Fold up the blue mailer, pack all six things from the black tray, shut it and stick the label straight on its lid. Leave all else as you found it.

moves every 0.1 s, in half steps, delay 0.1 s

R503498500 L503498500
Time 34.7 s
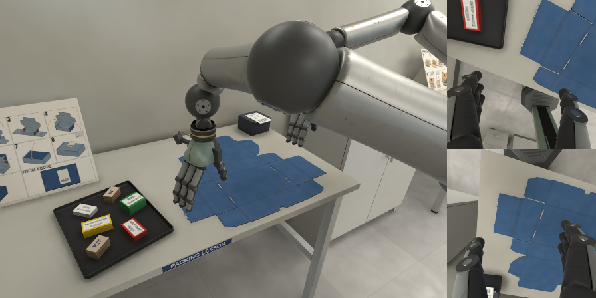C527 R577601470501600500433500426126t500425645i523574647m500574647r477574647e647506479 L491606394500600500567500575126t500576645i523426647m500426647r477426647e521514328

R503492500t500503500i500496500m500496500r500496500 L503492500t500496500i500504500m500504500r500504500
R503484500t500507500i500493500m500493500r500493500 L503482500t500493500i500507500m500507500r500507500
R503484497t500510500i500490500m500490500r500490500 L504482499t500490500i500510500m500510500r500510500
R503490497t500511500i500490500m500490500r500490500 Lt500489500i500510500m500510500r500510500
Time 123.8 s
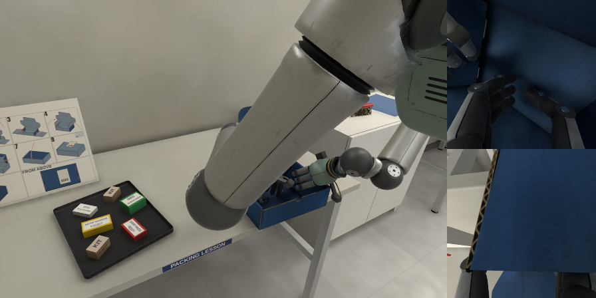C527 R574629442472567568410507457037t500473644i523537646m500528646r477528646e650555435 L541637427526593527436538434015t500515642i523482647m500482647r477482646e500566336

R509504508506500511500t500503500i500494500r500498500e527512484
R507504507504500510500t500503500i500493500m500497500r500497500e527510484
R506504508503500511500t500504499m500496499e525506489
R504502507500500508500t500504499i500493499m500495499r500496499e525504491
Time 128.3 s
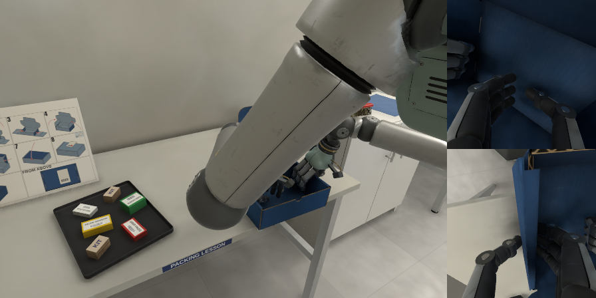C527 R576634443478596516411487457017t500494643i523530646m500529646r477528646e653578377 L541637427526593527436538434015t500516642i523482647m500482647r477482646e500566336

Rt500519490
Lt500537506
hold
hold
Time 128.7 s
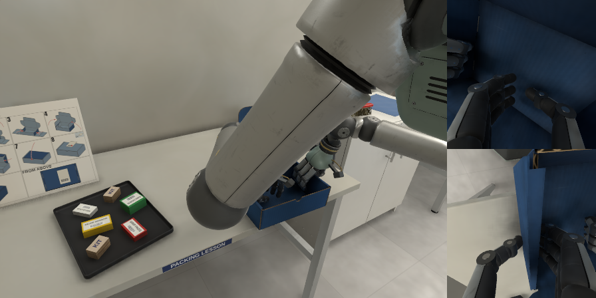C527 R577634444477596515411486457014t500495643i523527645m500527646r477527646e653578376 L541637427526593527436538434016t500516642i523482647m500482647r477482646e500566336

Rt500519490i500492499m500490498r500486497 Lt500536506
R496494501500502500500
hold
Rt500519489i500492499m500490498
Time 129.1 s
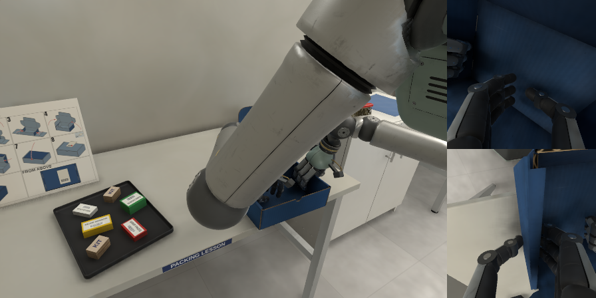C527 R577634444478596516410486458011t500496643i523525646m500525646r477525646e653578377 L541637427526593527436538433016t500516642i523482647m500482647r477482646e500566336

Lt500536507
R494496500t500520488r500486496
hold
hold
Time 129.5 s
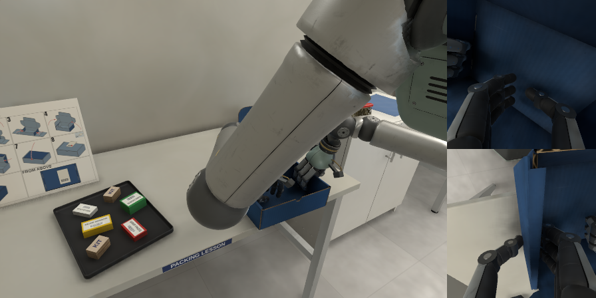C527 R577634444478596516410486458010t500496643i523524646m500524646r477524646e653578377 L541637427526593527436538433016t500516642i523482647m500482647r477482646e500566336

Lt500535507
hold
hold
R496496501499500504500
R497496500496500510500e482502482
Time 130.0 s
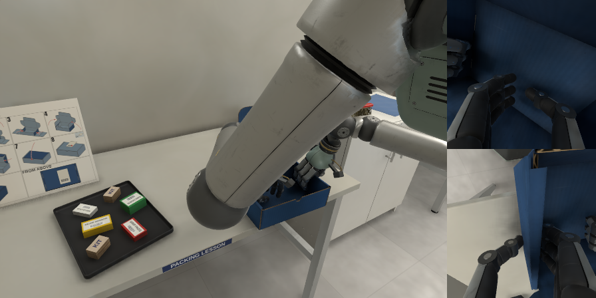C527 R577634444478596515411486457009t500497643i523523646m500524646r477524646e652578376 L541637427526593527436538433015t500516642i523482647m500482647r477482646e500566336

R499496501494500514500m500491497
R499496501494500514500
R499494501494502514500
R499494501494502514500t500519490i500496499m500492498r500487496
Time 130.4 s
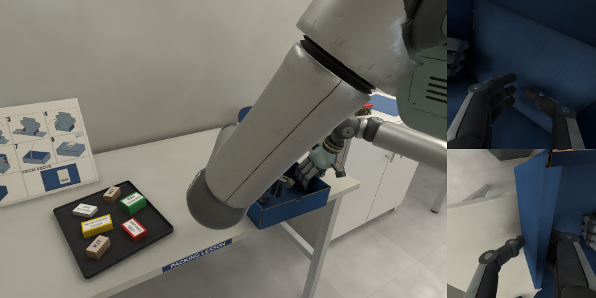C527 R577635444470595512412478458006t500498643i523521646m500522645r477523646e648578372 L541637427526593527436538433015t500515642i523482647m500482647r477482646e500566336

Rr500487496 Lt500534507
Rm500492498r500486496
R496494499i500496499r500485495
Rm500491497
hold
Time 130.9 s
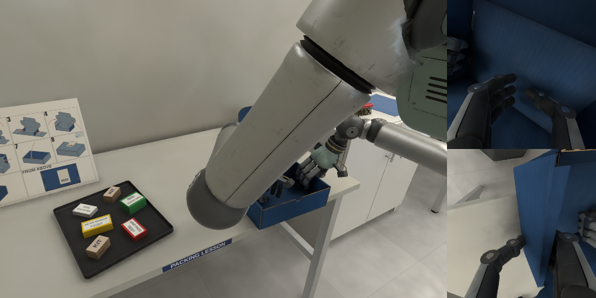C527 R578635444465593510413472459004t500500643i523520645m500522646r477523647e644578370 L541637427526593527436538433015t500515642i523482647m500482647r477482646e500566336

hold
R494494500507500490500
R492494500513500479500
R491494497515502476500
R491496497517502474500 Lt500534507
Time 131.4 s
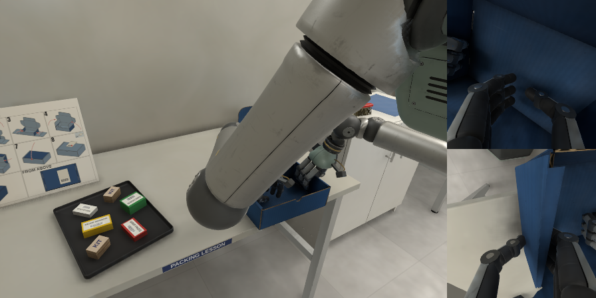C527 R577634444475596515411484457004t500499643i523520645m500521645r477522646e655578378 L541637427526593527436538433015t500515642i523482647m500482647r477482646e500566336

R491498497517500474500
R493500499515500476500
R496502499510502484500
Rt500519488m500493498r500489496
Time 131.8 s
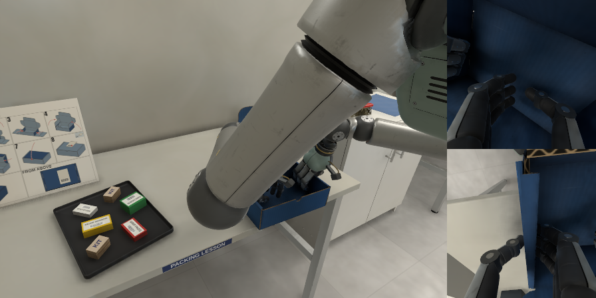C527 R577634444493596527410506457004t500499644i523521645m500521645r477520646e661575394 L541637427526593527436538433015t500515642i523482647m500482647r477482646e500566336

Lt500533507
hold
hold
R493498499511500506500t500510494i500497499m500496499r500494498
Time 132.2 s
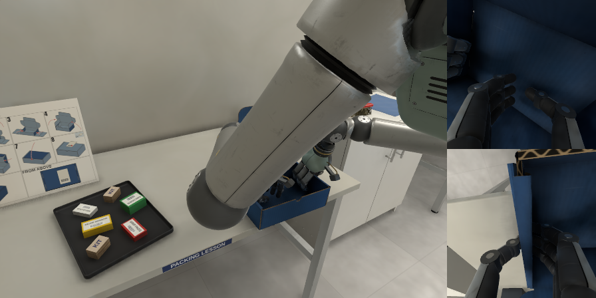C527 R577634444494596528410507457004t500499644i523521645m500521645r477521646e661575394 L541637427526593527436538433015t500515642i523482647m500482647r477482646e500566336

R490494496523498514500t500499500i500499500m500499500r500499500
R489492494524498518500i500501500m500501500r500501500e561442609
R490494493523498517500t500501499i500502500m500502500r500502500e539440603
R491496492521498515500t500503498i500503500r500503500e513442598
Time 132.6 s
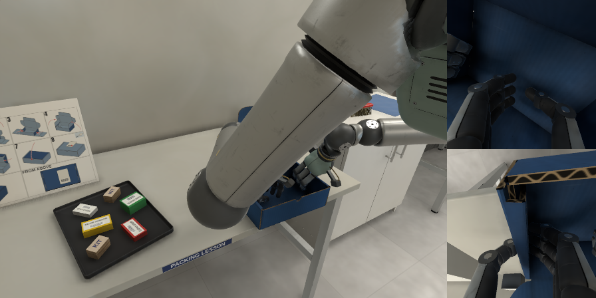C527 R576633443484589543410504457011t500493646i523521645m500521645r477521646e673564415 L541637427526593527436537433015t500515642i523482647m500482647r477482646e500566336

R493494493520500517500t500504498m500502500e492444591
R493494493518500515500t500506497i500501500m500501500r500501500e471452578
R496494493521498513500t500508496i500499500m500499500r500499500e448460570
R496494493524498513500t500510495i500498500r500498500e427472557
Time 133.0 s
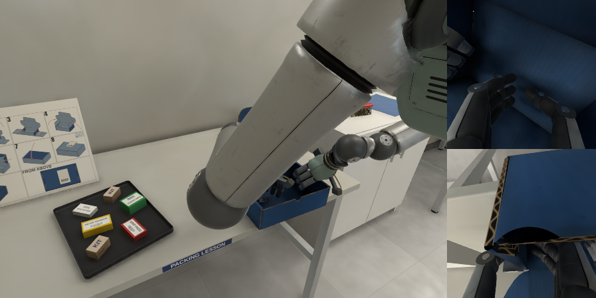C527 R575632443475579556410501457015t500489647i523523645m500522645r477523646e667553433 L541637427526593527436537433015t500515642i523482647m500482647r477482646e500566336

R497492494526500514500t500511495i500497500m500498500r500497500e407484543
R497492497527500515500t500513494i500497500m500497500r500497500e398498523
R496492499526500514500t500506498i500501501m500502502r500500501e415512500
R494492500514500511500t500503499i500498501m500499502r500498501e463514489
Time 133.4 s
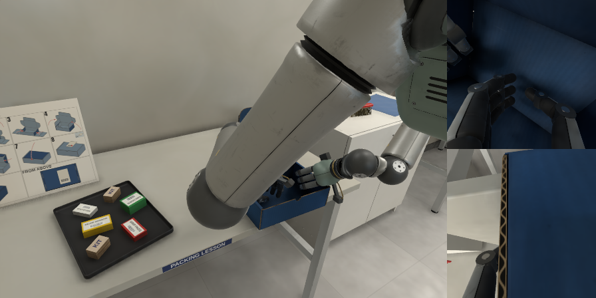C527 R576631443467566568410500457012t500491646i523520645m500520645r477520646e653551438 L541637427526593527436538433015t500515642i523482647m500482647r477482646e500566336

R496496499503500508500i500497501m500498501r500497501e501510490 Lt500532507
R497500500499500507500m500496500r500496500
R497502500499500504500i500496500m500495500r500495500e516506493
Ri500495500m500495500r500495500
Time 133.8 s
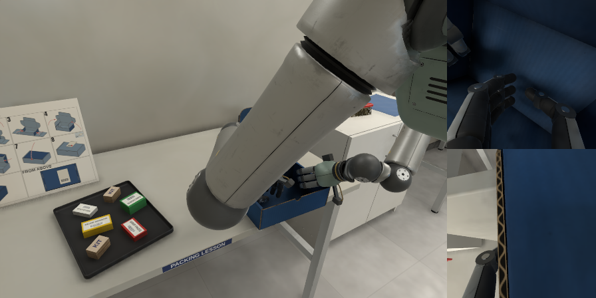C527 R575630443463562570410495457012t500489646i523518646m500519646r477517647e651553437 L541637427526593527436538433015t500515642i523482647m500482647r477482646e500566336

Rm500495500r500495500
Ri500495500m500495500r500499500
Ri500495500m500495500
R497504500i500495500m500495500
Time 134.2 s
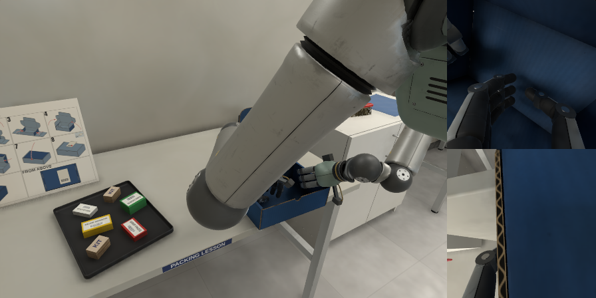C527 R575630443463562570410495457007t500489646i523513647m500513647r477515647e652553437 L541637427526593527436538433015t500515642i523482647m500482647r477482646e500566336

R497512500i500499500m500499500r500498500e507508490
R497520500t500513494i500497498m500496498r500494498e511512483
R499524499t500520490i500493497m500492497r500491497e510514482
R499528499501500499500t500521489i500492496m500491496r500491496e506516483
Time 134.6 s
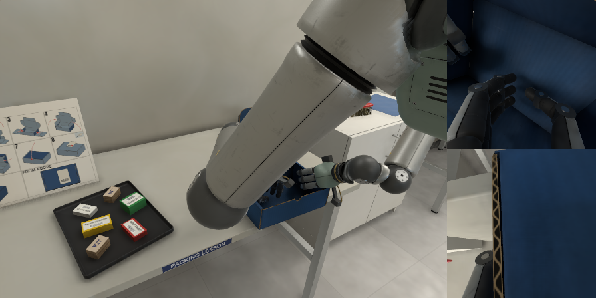C527 R575631443463562570410495457005t500489646i523511646m500512647r477513647e654554435 L541637427526593527436538433015t500515642i523482647m500482647r477482646e500566336

R499536499503500497500t500520490i500493497m500492497
R499540499t500519491i500494498m500493497r500492497
Rt500518491
Ri500495498 Lt500532508
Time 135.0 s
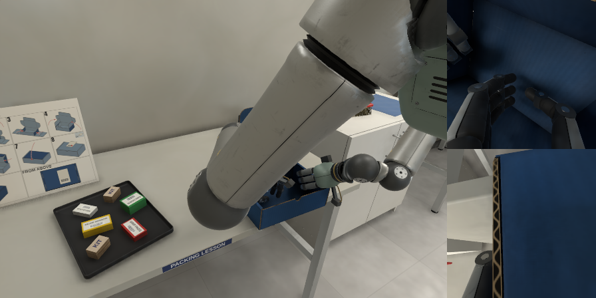C527 R575632443465565568410495458004t500489646i523510646m500511646r477513646e657554435 L541637427526593528436538434015t500515642i523482647m500482647r477482646e500566336

Rt500518492r500493498
hold
Rm500494498
Rt500518492 Lt500533507
R499532501t500522489i500493497m500492497r500491497 L500520492t500535507i500498500m500498500r500498501
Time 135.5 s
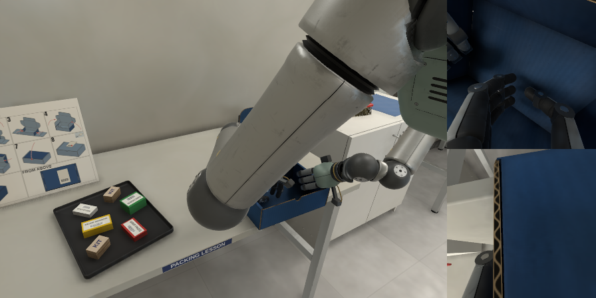C527 R575632443465565567410495457004t500489646i523510646m500511646r477513646e657554435 L541637427526593528436538434014t500514642i523482647m500482647r477482646e500566336

R499524501511500500500t500526485i500490495m500489495r500488495e483524475 L501484487t500540505i500494500m500494500r500494500
R500516503t500527485i500490496e486526475 L500448483499496499500t500543503i500491500m500491500r500491500
R500508503513500501500e489522477 L493430484504486493500t500534499i500493500m500493500r500493500
R499500504511500500500e490518479 L489424486510472487500t500500498
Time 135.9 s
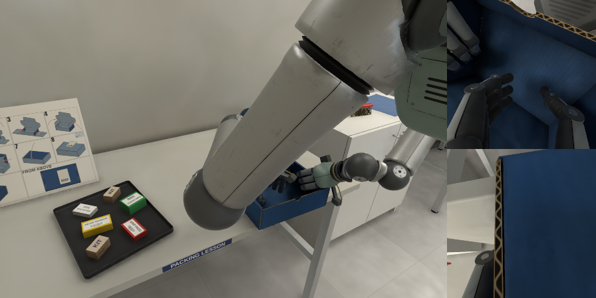C527 R575632443465565568410497457003t500490645i523510646m500511646r477513646e657556434 L541627425526592529440539431059t500552648i523475647m500475647r477475646e498566334

R500492506511500500500 L487436482514460483500t500480498
R496488510e496512484 L486442480515454479500t500476498
R476492527506500500500e501506490 L486446480515452479500t500482498
R459498544t500525486i500488495m500488495 L473450479513458484500t500501499i500488500m500488500r500488500
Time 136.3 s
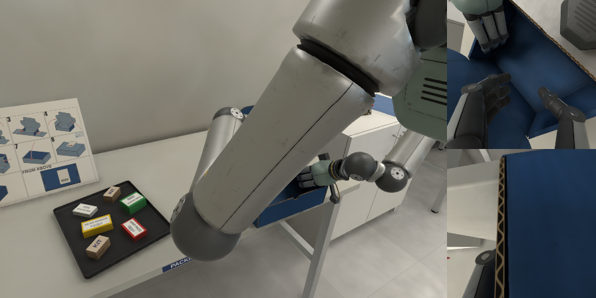C527 R573630445465563570410499456003t500491645i523511646m500512646r477512646e657557432 L538615422527585545467552421044t500535646i523474647m500474647r477474647e497566322

R451500553 L440458475503484497500t500510499i500485500m500485500r500485500
R449500554501498501500 L414468474493508507500t500514500i500483500m500483500r500483500
R449500554 L401470472486516511500t500514500i500486500m500486500r500486500e407428520
R449500551500496500500 L401472469485518513500t500514500i500487500m500487500r500487500e393404520
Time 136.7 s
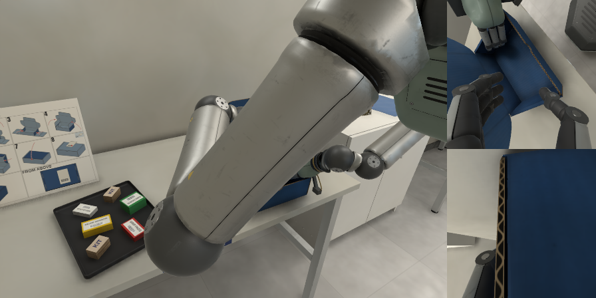C527 R562630457465562570410500456003t500491645i523511646m500512646r477512646e656556433 L524607417524585547473552419066t500542645i523459647m500459647r477459647e491562313

R451498550 L402470468485518513500t500513500i500488500m500488500r500488500e401398515
R452498548 L404470467485518513500t500513500i500488500m500488500r500488500e417398510
R451498550501498501500 L402468468485518513500t500513500i500489500m500489500r500488500e432400509
R452498551 L404470469486518511500e448408507
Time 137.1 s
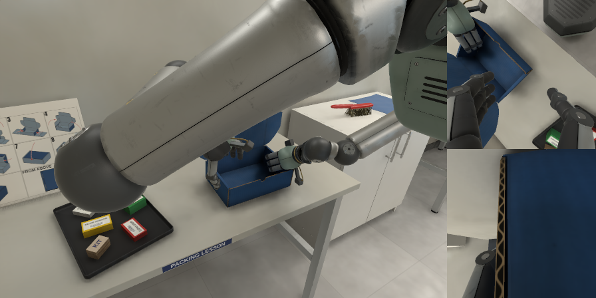C527 R551630469464562570411500454003t500491645i523511646m500512646r477512646e651557433 L502600410520592534458540419095t500557646i523444647m500444647r477444647e469540316

R451498553500498500500 L402470468486518511500m500496499e458414506
R451498550500496500500 L404470469485518513500t500502499e466422506
R452498548 L408470471486518514500e475430511
R459498544t500517492i500491497m500492497r500493498 L406468469486518514500e480436511
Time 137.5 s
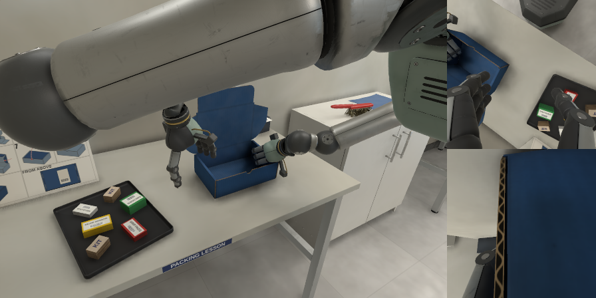C527 R539630480463562569412500452003t500491645i523511646m500512646r477512646e643557433 L480594404515596522443527422106t500563645i523439647m500439647r477438647e459520316

R480498523t500504498i500498499m500498499r500498499 L406470469486518511500t500501500e485442513
Rt500499500i500501500m500501500r500501500 L404468469486518511500e487444516
R504496499 L408468471486518514500e490446521
R504492499t500500499i500501500m500501500r500501500 L409470469486518514500e493450521
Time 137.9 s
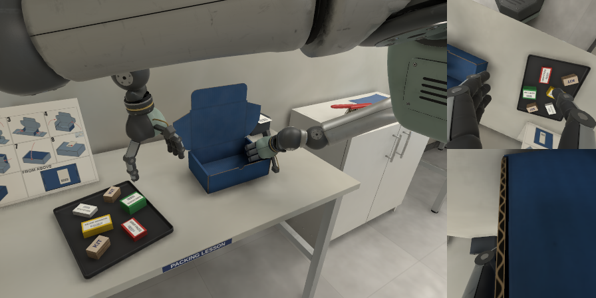C527 R535630485463562569412500452007t500488646i523513647m500513647r477514646e638557433 L456587396508599509430512430108t500564645i523439647m500438646r477438647e455503319

R503492500t500500499m500501500r500501500 L408470471486518514500e494452525
R501486499496500499500t500497500i500504500m500504500r500504500 L419474474487516513500e496460527
R504466493479498493500t500490499i500507500m500507500r500507500 L455482486e497476520
R504444490463498489500t500492499i500503500m500503500r500503500 L491494494e499494510
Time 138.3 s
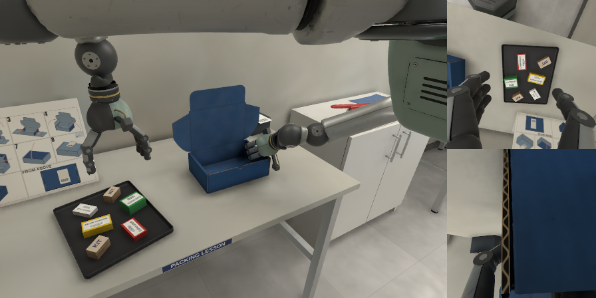C527 R535628484463565566412500452011t500487646i523515647m500516647r477516646e639557433 L439582391501600500422501437108t500564645i523439647m500438646r477438647e454496321

R510438490459500490500t500495499i500502500m500502500r500503500
R514440494458504495500t500496500i500504500m500504500r500504500
R520446497458508500500t500494500i500507500m500508500r500508500e463526461
R525460497463520517500t500492500i500510500m500510500r500510500e476526459
